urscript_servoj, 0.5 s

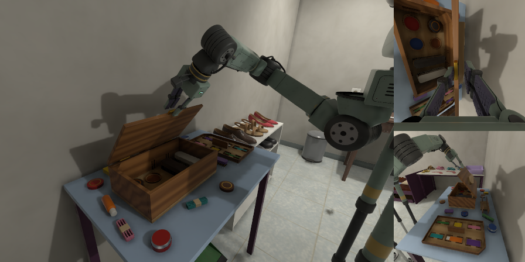R joints 19 113 -72 109 -103 99 -2, 700 282 304, 65 1 -76, 76 2 65, 23. Torso joints 615. Base. Camera 263 701 456, 58 -73 -36, -77 -63 3
servoj([0.3377, 1.9722, -1.2522, 1.9081, -1.7936, 1.7309, -0.0343])
rq_move(207)
set_torso([0.615])
set_base([0.000, 0.000, 0.0000])

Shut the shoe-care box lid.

servoj([0.3214, 1.9388, -1.3506, 2.2047, -1.9025, 1.7619, 0.2681])
set_torso([0.614])
set_base([0.000, 0.000, 0.0001])
